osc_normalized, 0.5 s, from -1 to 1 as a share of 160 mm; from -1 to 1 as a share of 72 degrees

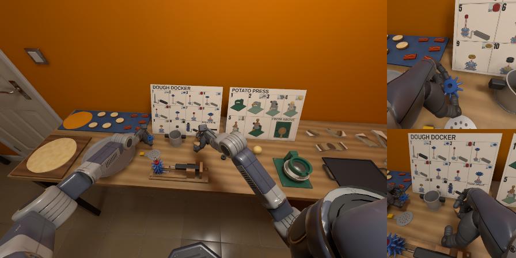R 525 -114 169, 22 57 -79, 93 -36 0, 26, tips 16 18 107, 16 76 108, 6 43 74, -10 40 66, -21 39 60. L 704 107 40, 12 -51 -85, -97 -23 0, 24, tips 16 -20 107, 17 -73 107, 6 -44 67, -10 -40 60, -21 -40 54. Base. Head -12 46. Camera 114 -18 694, 68 -15 -72, -21 -98 0

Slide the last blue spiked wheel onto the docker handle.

[-0.001, 0.003, 0.001, 0.000, 0.000, 0.000, 0.44, 0.000, 0.000, 0.000, 0.000, 0.000, 0.000, 0.000, 0.000, 0.000, 0.000, 0.000, 0.000, 0.000, 0.000, 0.000, -0.561, 0.072, 0.369, -0.001, 0.001, 0.038, 0.83, 0.002, -0.006, -0.003, 0.001, 0.015, -0.002, 0.000, -0.004, -0.018, -0.006, -0.007, -0.015, -0.004, -0.007, -0.016, 0.000, 0.000, 0.000, 0.000, 0.000]
